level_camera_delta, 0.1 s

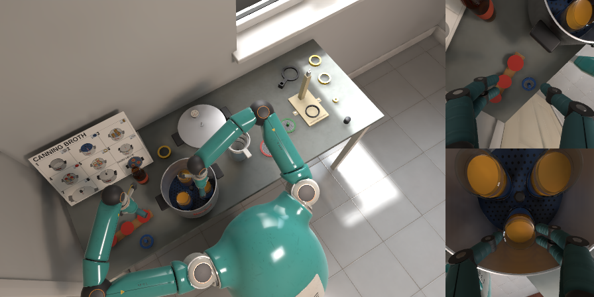R -151 1311 405, 0 100 -1, -1 1 100, 55, tips 0 -37 145, 12 34 146, -12 35 147. L -413 1241 280, 0 100 0, 92 0 -40, 68, tips 0 43 145, 12 -42 147, -12 -42 147. Base. Camera 1424, -5 92 40, 100 5 0

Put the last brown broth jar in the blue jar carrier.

R499466500500500500512t500492500i500509500m500508500 L495550513501500500499t500500500i500500500m500500500 B500500500
